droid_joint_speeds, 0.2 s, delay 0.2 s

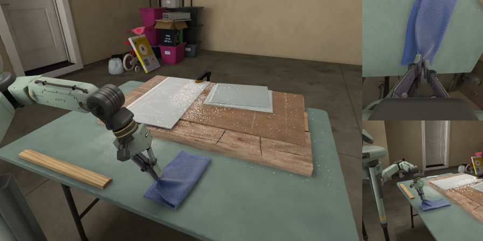R joints -4 100 78 135 -97 -66 -109, 323 -401 80, -18 -41 -89, -37 -81 45, 4. Torso joints 493. Camera -176 -326 531, 83 -26 -49, -30 -95 -1

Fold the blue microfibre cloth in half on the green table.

[-0.18, -0.21, 0.22, 0.15, 0.31, 0.19, 0.08, 0.95, 0.000]
